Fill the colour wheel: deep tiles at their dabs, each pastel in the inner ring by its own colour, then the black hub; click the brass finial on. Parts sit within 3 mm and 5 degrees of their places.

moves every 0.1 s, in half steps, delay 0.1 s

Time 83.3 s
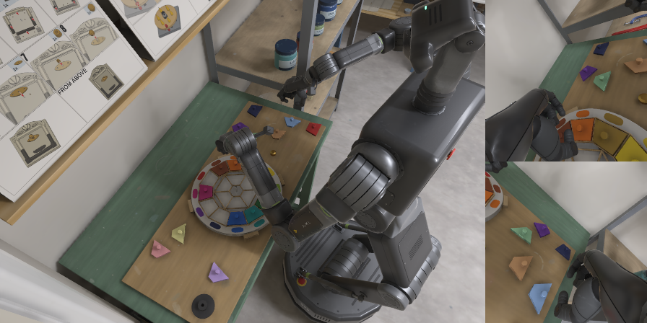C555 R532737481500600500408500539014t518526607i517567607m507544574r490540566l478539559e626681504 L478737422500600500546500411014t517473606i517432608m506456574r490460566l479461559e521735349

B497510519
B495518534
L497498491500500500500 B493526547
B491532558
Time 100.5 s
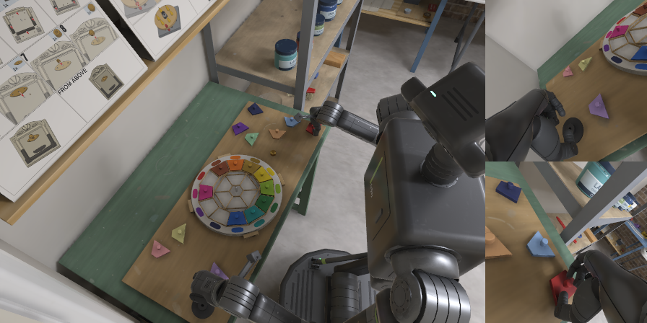C555 R554759467500600500495500600015t517526606i517568608m506544574r490540566l479539560e626728412 L465737308500600500587500451014t517473606i517432608m506456574r490460566l479461559e541735271

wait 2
Rt500505500i500495500
hold
Ri500495500
Ri500495500
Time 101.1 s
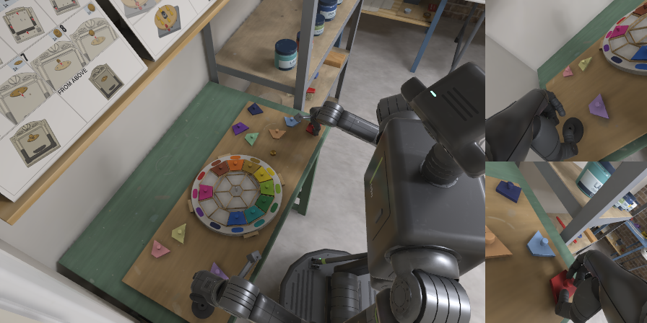C555 R554759467500600500495500600010t517529606i517565608m506544574r490540566l479539560e626728412 L465737308500600500587500451014t517473606i517432608m506456574r490460566l479461559e541735271

Rt500501500i501495500
Rt500502500i501495500
Rt500503500i501495500
Rt500503500i500495500
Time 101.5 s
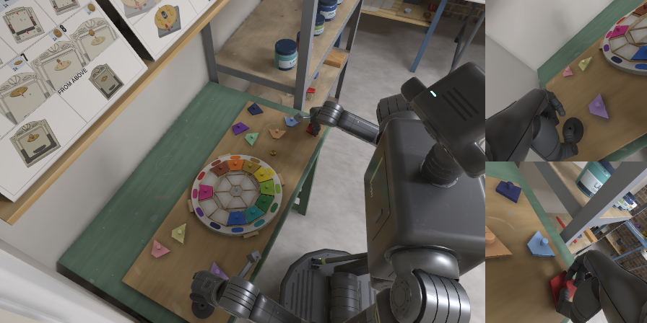C555 R554759467500600500495500600005t517532607i519559608m506544574r490540566l479539560e626728412 L465737308500600500587500451014t517473606i517432608m506456574r490460566l479461559e541735271

Rt500500499i500499499
Rt501502498i501497497m500500499r500500499l500501499
Rt501505497i501495496m500500497r500500497l501500497
hold
R499492499t500505498i501494498m500500497r500500497l501501497
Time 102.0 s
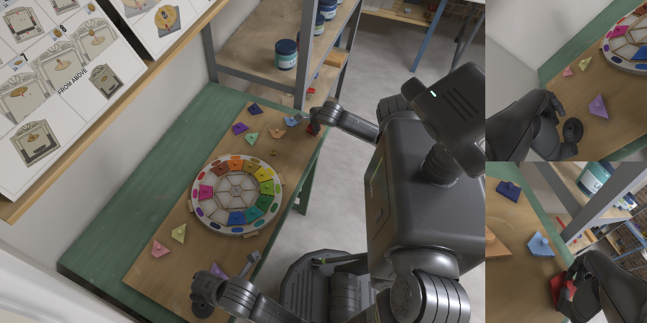C555 R554759467500600500495500600003t518533606i519558607m506544573r490540565l479539559e626728412 L465737308500600500587500451014t517473606i517432608m506456574r490460566l479461559e541735271

R499482499t500505498m500500497r500500497l501501497
R490462496501494501500i501493497m500500497e500494520
R479444490500484500500m500500497r500500497l500500498e500490534
R458436477500464500500e497484548
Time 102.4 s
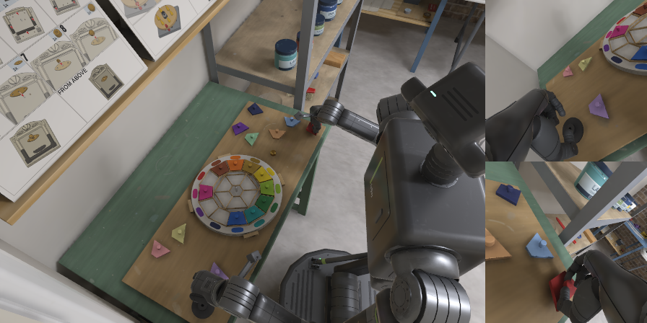C555 R553756467499600500494500600002t518534606i519557608m506544569r491540561l479540555e626728413 L465737308500600500587500451014t517473606i517432608m506456574r490460566l479461559e541735271

R432442460500440500500m500500497r500501497l500500498
R413458448500422500500
R403478444501414499500m500500497l500501498
R400492441500412500500m500501498r499501499
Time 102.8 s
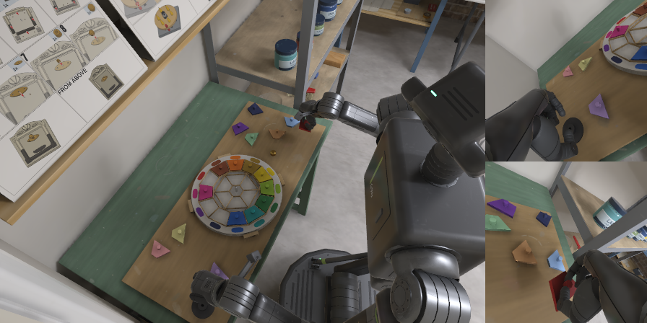C555 R542745460500600500459499591002t518534606i518557608m506544566r491541558l479540553e624724424 L465737308500600500587500451014t517473606i517432608m506456574r490460566l479461559e541735271

R400500441500412500500
R400500441499412501500
R399500440499410501500m500501499r500501499l500501499
R397498441499410501500
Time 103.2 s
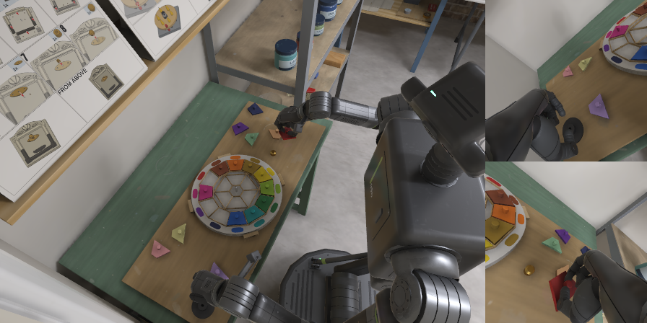C555 R525744450500600501419500559002t518534606i518557608m506545564r490541557l479541552e618719438 L465737308500600500587500451014t517473606i517432608m506456574r490460566l479461559e541735271

R397498441500410500500
R399498443499412501500
R400498441499412501500
R400498441499412501500e375490522
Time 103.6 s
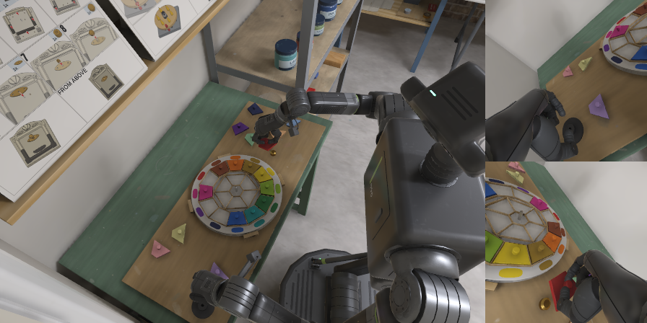C555 R503744438501600501400501494003t518534606i518557608m506546563r490542556l478542551e601712453 L465737308500600500587500451014t517473606i517432608m506456574r490460566l479461559e541735271

R399498443499412501500e363504497
R399498440499412501500e352508478
R399496440499410501500e343500461
R399496440499410501500
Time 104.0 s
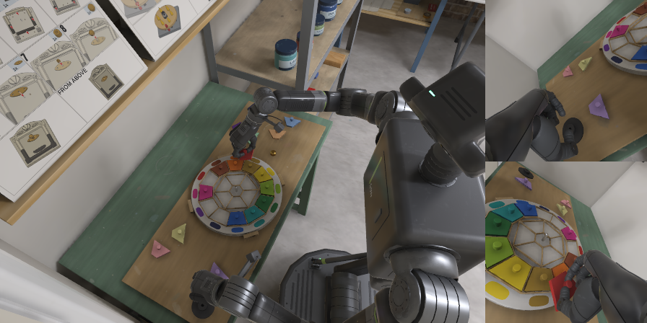C555 R483744427500600501421501438003t518534606i518557608m506546563r490542556l478542551e575711454 L464737308500600499587500451014t517473606i517432608m506456574r490460566l479461559e541735271

R399496440499410501500
R406502441500416500500
R418508448501426501500
R437516458501442501500
